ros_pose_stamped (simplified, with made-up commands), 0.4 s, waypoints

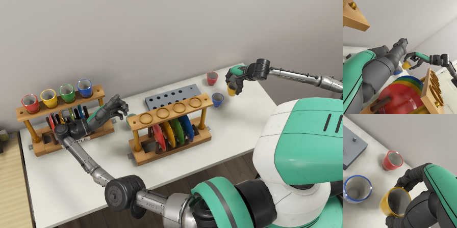R 581 -178 928, 1 0 -100, 100 1 1, 43, tips 15 15 124, 24 74 126, 6 73 125, -9 40 58, -21 40 53. L 536 301 1016, -55 -83 0, -83 55 0, 0, tips 64 -95 80, 23 -80 105, 5 -84 111, -13 -78 106, -32 -69 91. Base. Camera -158 435 1946, 55 -25 -80, -39 -92 2
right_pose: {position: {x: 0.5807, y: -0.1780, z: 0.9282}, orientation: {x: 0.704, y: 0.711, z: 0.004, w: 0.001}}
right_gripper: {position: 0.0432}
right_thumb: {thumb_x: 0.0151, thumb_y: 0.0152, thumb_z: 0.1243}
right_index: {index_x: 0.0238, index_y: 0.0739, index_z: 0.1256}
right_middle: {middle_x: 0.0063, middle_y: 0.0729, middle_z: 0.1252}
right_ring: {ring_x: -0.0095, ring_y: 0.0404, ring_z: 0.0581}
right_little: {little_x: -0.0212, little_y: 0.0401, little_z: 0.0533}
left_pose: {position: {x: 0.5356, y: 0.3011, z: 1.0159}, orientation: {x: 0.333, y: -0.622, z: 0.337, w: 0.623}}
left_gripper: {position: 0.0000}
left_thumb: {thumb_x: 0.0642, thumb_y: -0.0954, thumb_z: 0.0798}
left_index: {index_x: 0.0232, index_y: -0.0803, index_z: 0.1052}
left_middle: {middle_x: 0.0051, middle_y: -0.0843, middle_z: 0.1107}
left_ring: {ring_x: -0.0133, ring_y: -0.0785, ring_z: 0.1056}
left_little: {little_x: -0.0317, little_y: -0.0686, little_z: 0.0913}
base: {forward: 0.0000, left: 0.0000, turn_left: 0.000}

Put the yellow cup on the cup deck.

right_pose: {position: {x: 0.6014, y: -0.0990, z: 0.9798}, orientation: {x: 0.684, y: 0.729, z: 0.002, w: 0.000}}
right_gripper: {position: 0.0282}
right_thumb: {thumb_x: 0.0158, thumb_y: 0.0237, thumb_z: 0.1234}
right_index: {index_x: 0.0229, index_y: 0.0705, index_z: 0.1249}
right_middle: {middle_x: 0.0063, middle_y: 0.0693, middle_z: 0.1240}
right_ring: {ring_x: -0.0100, ring_y: 0.0413, ring_z: 0.0570}
right_little: {little_x: -0.0212, little_y: 0.0408, little_z: 0.0516}
left_pose: {position: {x: 0.5359, y: 0.3017, z: 1.0154}, orientation: {x: 0.333, y: -0.622, z: 0.337, w: 0.623}}
left_thumb: {thumb_x: 0.0640, thumb_y: -0.0950, thumb_z: 0.0795}
left_index: {index_x: 0.0231, index_y: -0.0803, index_z: 0.1051}
left_middle: {middle_x: 0.0050, middle_y: -0.0838, middle_z: 0.1109}
left_ring: {ring_x: -0.0128, ring_y: -0.0779, ring_z: 0.1056}
left_little: {little_x: -0.0317, little_y: -0.0687, little_z: 0.0914}
